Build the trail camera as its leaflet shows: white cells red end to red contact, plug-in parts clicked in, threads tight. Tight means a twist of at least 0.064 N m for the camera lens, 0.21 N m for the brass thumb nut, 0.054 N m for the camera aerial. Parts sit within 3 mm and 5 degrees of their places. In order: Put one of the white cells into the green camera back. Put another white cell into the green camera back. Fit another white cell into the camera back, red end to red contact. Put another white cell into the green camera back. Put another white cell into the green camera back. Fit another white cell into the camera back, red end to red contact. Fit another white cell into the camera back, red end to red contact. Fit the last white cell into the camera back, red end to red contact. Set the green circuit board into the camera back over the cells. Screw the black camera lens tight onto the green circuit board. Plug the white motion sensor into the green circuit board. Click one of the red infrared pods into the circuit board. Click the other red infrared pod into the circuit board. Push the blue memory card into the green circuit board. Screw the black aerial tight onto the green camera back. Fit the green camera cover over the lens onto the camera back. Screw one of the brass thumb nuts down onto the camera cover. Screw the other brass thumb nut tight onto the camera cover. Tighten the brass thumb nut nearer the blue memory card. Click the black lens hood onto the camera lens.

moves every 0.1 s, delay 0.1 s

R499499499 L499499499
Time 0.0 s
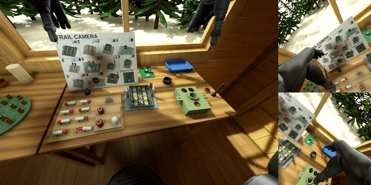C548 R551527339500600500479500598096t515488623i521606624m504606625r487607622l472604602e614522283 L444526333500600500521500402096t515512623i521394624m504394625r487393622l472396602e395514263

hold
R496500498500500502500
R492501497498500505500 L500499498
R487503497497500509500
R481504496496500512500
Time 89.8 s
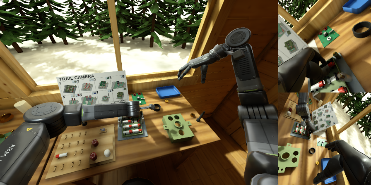C541 R571573361500600500405500530096t515488623i521606624m504606625r487607622l472604602e608576303 L493639352500600501516501401001t517465624i517442625m507455563r490457556l478458551e424574299

L499512498
L499500500500500500500t501475490
L499499499499500500500
hold
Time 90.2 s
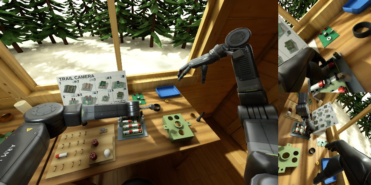C541 R571573361500600500405500530096t515488623i521606624m504606625r487607622l472604602e608576303 L493639352501600501516501401001t516465624i517443625m507455563r490457556l478458551e424574299

hold
hold
hold
L499499499
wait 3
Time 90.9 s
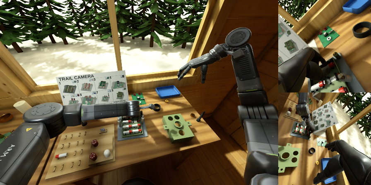C541 R571573361500600500405500530096t515488623i521606624m504606625r487607622l472604602e608576303 L493639351501600500516500401001t516465624i517443625m507455563r490457556l478458551e423574299

L499499499
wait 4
L499500499t501487496i501512496
L499501498500501500500t500501500i500501500
L499502498i500499500
L499501498500500500500t500501500i500499500
L500495498t500502500i500499500
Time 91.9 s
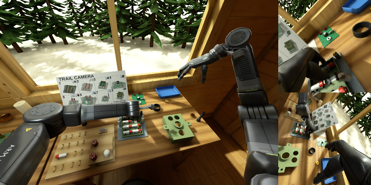C541 R571573361500600500405500530096t515488623i521606624m504606625r487607622l472604602e608576303 L493639351501600500515500401003t516466624i517441626m507455563r490457556l478458551e423574299

L499486499
L498473498500505500500i500500499
L493463494500511500500t499501500m500501504r500502502l500501501
L480459486500523500500i499498500m500501506r500501504l501502505e460472489
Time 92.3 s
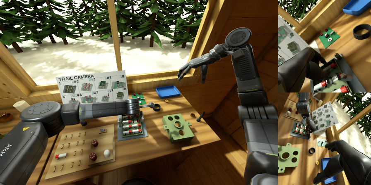C541 R571573361500600500405500530096t515488623i521606624m504606625r487607622l472604602e608576302 L493634351500600500513500401005t516468624i517440625m507455563r490457556l478458551e421572298

L466463478500534500500m500500506l500501504e442472477
L457473472500539500500m500500507r500501506l501502504e434478465
L455482469500541500500i499499500l501502503
L458490470499539500500r500501505l501501503
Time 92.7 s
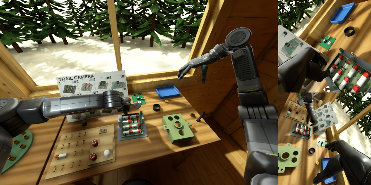C541 R571573361500600500405500530096t515488623i521606624m504606625r487607622l472604602e608576302 L481619343500600500470500404006t516469624i516438625m507456570r490459561l478460555e400561290

L462494474499537500500m499500502r500500502e461486463
L465497476499535500500r500500502
L466498478500534499500m500500501l500500501
L465499477500535499500e480505473
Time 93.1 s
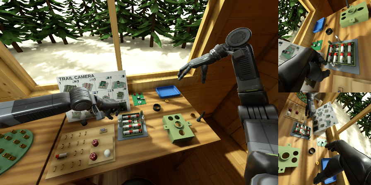C541 R571573361500600500405500530096t515488623i521606624m504606625r487607622l472604602e609576303 L465616332499600500425499434007t515469624i515437625m506457574r490460565l479461558e382556274

L464501476499536500500e485507478
L463502475499537500500e488510481
L462502474499539500500e491511485
L460502473499541500500e494509489
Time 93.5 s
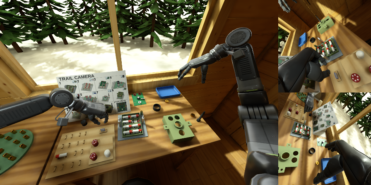C541 R571573361500600500405500530096t515488623i521606624m504606625r487607622l472604602e609576303 L450616323499600501402499480007t515469624i515437625m507457574r490460566l478462559e374559264

L459502472499542500500e496505492
L457502471499543500500e497503494
L457503470499542500500e497502494
L455505469499543500500e497501494
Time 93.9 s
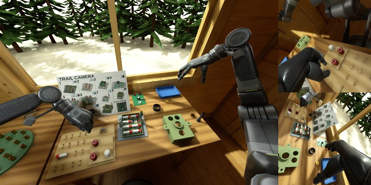C541 R571573361500600500405500530096t515488623i521606624m504606625r487607622l472604602e609576303 L433617312500600501408500539007t515469624i515437625m507457574r490460566l478462559e372562259

L453509468499543501500e496500492
L452514469499541501500e495502489
L459521472499537501500e495505488
L467527477499531501500e497507492
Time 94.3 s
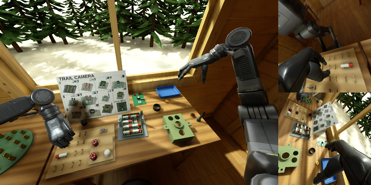C541 R571573361500600500405500530096t515488623i521606624m504606625r487607622l472604602e609576303 L414621299501600501447500585007t515469624i515437625m507457574r490460566l478462559e370562254

L480529485499521501500
L491526493499511501500
L498515498
L499506499
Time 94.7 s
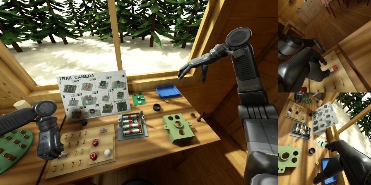C541 R571572361500600500405500530096t515488623i521606624m504606625r487607622l472604602e609576303 L405632293501600500477500597007t515469624i515437625m507457574r490460566l478462559e369565252

hold
L500499499
hold
hold
L501505499t500502500i500499500
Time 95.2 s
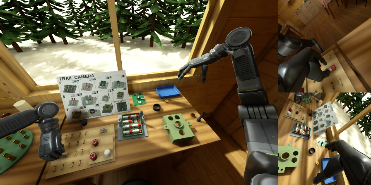C541 R571573361500600500405500530096t515488623i521606624m504606625r487607622l472604602e609576303 L404633293501600500478500597007t515469624i515437625m507457574r490460566l478462559e369566253

L502511500500500501500
L502514499
L501513499
L500507499
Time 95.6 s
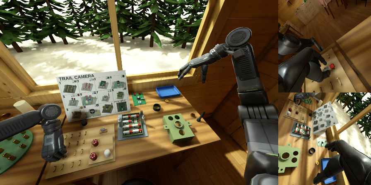C541 R571573361500600500405500530096t515488623i521606624m504606625r487607622l472604602e609576303 L405637293500600500478500597009t515470624i516436625m507457574r490460566l478462559e370568254

L500502499
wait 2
Lt500495500i500504500
hold
Lt499495500i500505500
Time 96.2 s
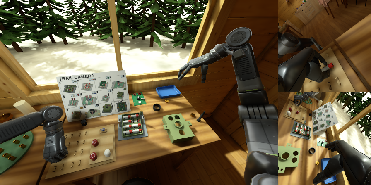C541 R571573361500600500405500530096t515488623i521606624m504606625r487607622l472604602e609576303 L405640293500600500478500597008t515470624i516437625m507457574r490460566l478462559e370568254

Lt499495500i500505500
Lt500498499i500502499
Lt501492497i501508497m500500498r500500498l501499499
Lt502485494i503514494m500500497r500500497l501499497
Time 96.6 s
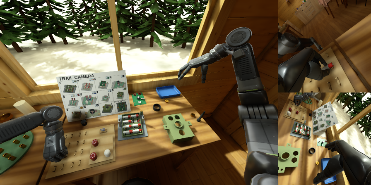C541 R571573361500600500405500530096t515488623i521606624m504606625r487607622l472604602e609576303 L405639293500600500478500597002t515466625i516440626m507457574r490460566l478462559e370568254

Lt502483494i503516494m500500497r500500497
Lm500500497r500500497l501500497
Lm500500497r500500497
L500498499m500500497r500500497l500500498
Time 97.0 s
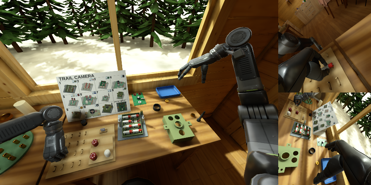C541 R571573361500600500405500530096t515488623i521606624m504606625r487607622l472604602e609576303 L405640293500600500478500597001t515465624i516442625m507456571r490460563l479461556e370568254

L500492499m500500497r500500497l500500498
L501484500500499500500
L506474503500491500500m500500497r500499497l500499498
L515467508500481500500e499488500
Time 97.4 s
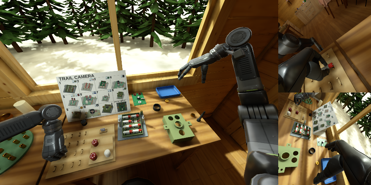C541 R571573361500600500405500530096t515488623i521606624m504606625r487607622l472604602e609576303 L405638293500600500477500597001t515465624i516442625m507456567r490460560l479461554e370567254

L529468515500471500500m500500497e501490504
L540474521500464500500e503493508
L545481524500460500500t503484494m500499498r500499499l500499499e504497509
L544486524501460500500e502498505
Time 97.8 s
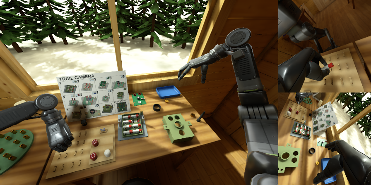C541 R571573361500600500405500530096t515488623i521606624m504606625r487607622l472604602e609576303 L417624299499600500441500581001t515465624i516442625m507456564r490459557l479460552e370564256

L544490523501459499500e502499504
L542492523501459499500t502485495r499499499e501498503
L541493522501460499500e502497504
L540494521501459500500e503496506
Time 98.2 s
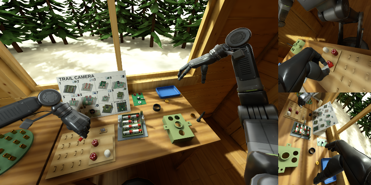C541 R571573361500600500405500530096t515488623i521606624m504606625r487607622l472604602e609576303 L435620309499600500406499534001t516464624i516441625m507455563r490458556l478459551e372563258

L540493522501459500500e503492507
L539494521501460499500e507489513
L537494519502463499500
L534495517501466500500
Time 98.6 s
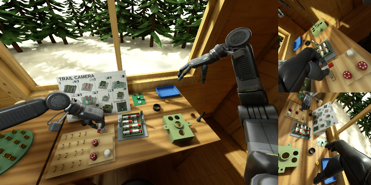C541 R571573361500600500405500530096t515488623i521606624m504606625r487607622l472604602e609576303 L452617319499600499403499476001t516465624i516442625m507455563r490458556l478459551e374559262

L533496517501467500500e517494525
L533498517501468500500e521511528
L534499518501467500500e525519531
L537500521501464500500e537516539
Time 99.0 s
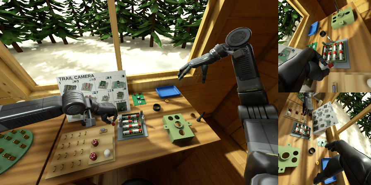C541 R571573361500600500405500530096t515488623i521606624m504606625r487607622l472604602e609576303 L466616326499600499425498433001t516465624i516442625m507455563r490458556l478459551e380558272

L542502523501460500500e549511545
L546509524501459500500e561513546
L545516524502460501500e569516541
L536528519501463501500e566521531
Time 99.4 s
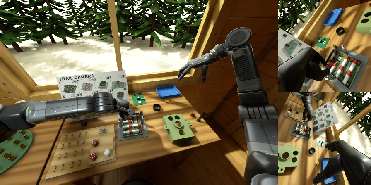C541 R571573361500600500405500530096t515488623i521606624m504606625r487607622l472604602e609576303 L484618336500600499472499404001t516465624i516442625m507455563r490458556l478459551e400564290

L524536512501470501500
L511536505501482500500
L503528501
L498515499
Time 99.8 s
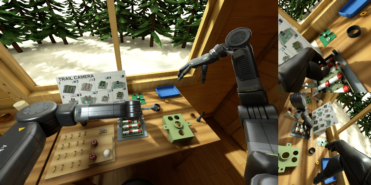C541 R571573361500600500405500530096t515488623i521606624m504606625r487607622l472604602e608576302 L495631342500600499514499401001t516465624i516442625m507455563r490458556l478459551e421573298

hold
hold
hold
L500499499500499500500
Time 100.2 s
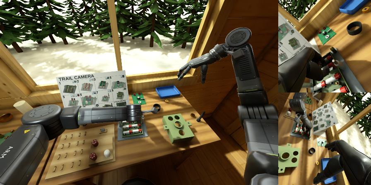C541 R571573361500600500405500530096t515488623i521606624m504606625r487607622l472604602e608576303 L495635342500600500515500401001t516465624i516442625m507455563r490458556l478459551e422576298

L500500499500496500500
L499502499500496500500
L499503499
L499504499
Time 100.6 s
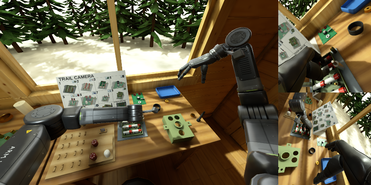C541 R571573361500600500405500530096t515488623i521606624m504606625r487607622l472604602e608576303 L495636342500600500518500402001t516465624i516442625m507455563r490458556l478459551e423577298

L499504499
L499503499
hold
Lt503484494r500499500
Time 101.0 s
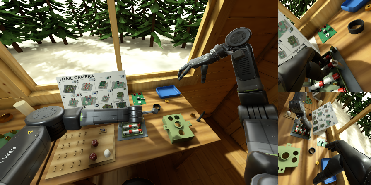C541 R571573361500600500405500530096t515488623i521606624m504606625r487607622l472604602e608576303 L495638342500600500519500402001t516465624i516442625m507455563r490458556l478459551e423578298

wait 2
Lt504478492i503521491
L500500499500499500500t504477491i503522490
L500501499
L500503499500500500500i502523489
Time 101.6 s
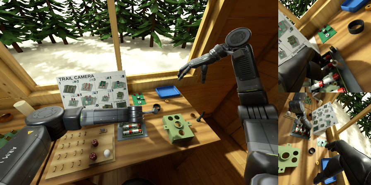C541 R571573361500600500405500530096t515488623i521606624m504606625r487607622l472604602e608576303 L495638342500600500519500402001t516464624i518441625m507455563r490457556l478459551e423578298

L502504499t503477490i497524488
L502506499
L500508498t506477490i501523490
L499509498e501501500
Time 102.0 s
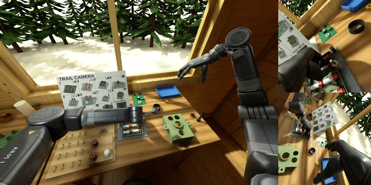C541 R571573361500600500405500530096t515488623i521606624m504606625r487607622l472604602e608576303 L495638343500600500519500402001t514464624i518442625m507455563r490457556l478459551e424578298

L499511498
L499512498
L499511498
Lt503476491
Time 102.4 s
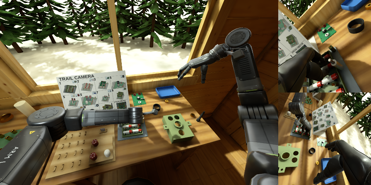C541 R571573361500600500405500530096t515488623i521606624m504606625r487607622l472604602e608576303 L495640343500600500519500402001t515464623i517442625m507455563r490457556l478459551e424578298

L499499499
hold
L499501499500500500500
hold
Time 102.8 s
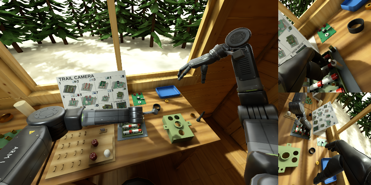C541 R571573361500600500405500530096t515488623i521606624m504606625r487607622l472604602e608576303 L495639343500600500519500402001t514464624i517442625m507455563r490457556l478459551e424578298

hold
L499501499
Rm500499500
Ri498500500m500488501r500494501l500499501
Ri496500500m500457488r500467498l502482507
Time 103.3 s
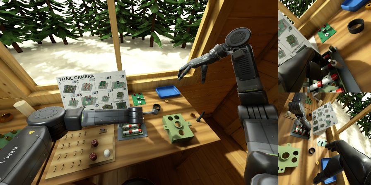C541 R571573361500600500405500530096t515488623i521606624m504606625r487607622l472604602e608576303 L495639343500600500519500402001t514464624i517442625m507455563r490457556l478459551e424578298

Ri495500500m501443464r502439474l505451500
Rm502459455r502447453l507439474
Ri498500500m502482467r504472453l505459452
Rm501496487r501494475l503486463
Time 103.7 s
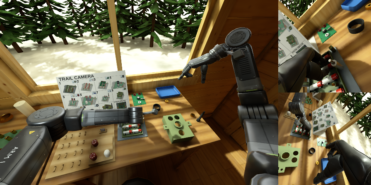C541 R571573361500600500405500530073t515488623i516604624m505548591r489546595l476552600e608576303 L495639343500600500519500402001t514464624i517442625m507455563r490457556l478459551e424578298

Rm500498493l500500482
Rr500500495l501501494
Rm500500497r500500498l501500498 L499499499
Rr500500498l500501499
